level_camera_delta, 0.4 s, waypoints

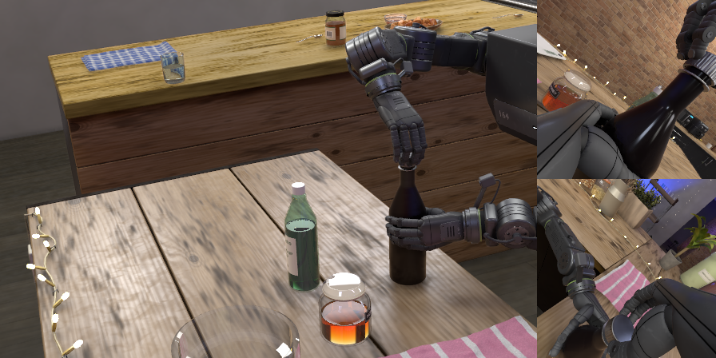R 212 509 1251, 0 100 0, 45 0 -90, 28, tips 13 19 104, 18 60 105, 3 59 105, -10 55 102, -24 57 92. L 202 634 1257, -67 11 74, 74 1 67, 60, tips 14 4 105, 19 -68 106, 4 -69 106, -9 -71 102, -22 -73 92. Camera 761, -3 39 92, 100 7 0

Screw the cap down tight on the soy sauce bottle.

R499501499500534500484t501510498i499495499m500497499r500500500l500499500 L499505500501500499485t495465500i498521497m500512497r500505500l499504501
